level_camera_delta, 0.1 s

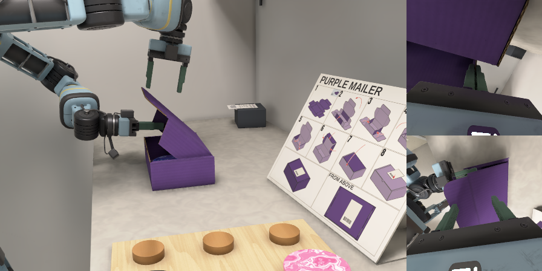R -115 161 1131, -21 98 -4, 95 21 21, 76. L -142 286 1181, 96 12 26, -27 8 96, 2. Base. Camera 397, -1 26 96, 100 4 0

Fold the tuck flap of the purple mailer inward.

R497504500500501500500 L500500500500500499498 B500500500
